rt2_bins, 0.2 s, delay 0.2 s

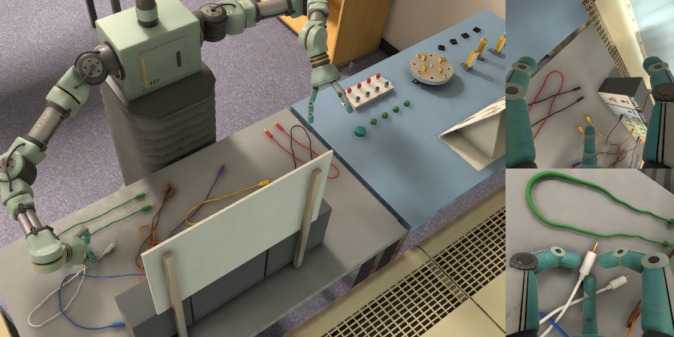R 381 -457 859, -37 44 -82, 40 87 29, 27, tips 0 -22 132, 18 10 132, -18 11 133. L 509 380 1099, 73 -9 -67, 67 -7 74, 142, tips 0 82 147, 71 -41 147, -71 -41 147. Base. Camera 1300 -538 2317, -49 37 -79, 57 82 3

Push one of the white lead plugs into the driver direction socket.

0 124 121 138 128 128 128 207 128 128 128 128 128 128 128 128 128 128 128 128 128 128 128 0 128 128 128 128 128 128 128 128 128 128 128 128
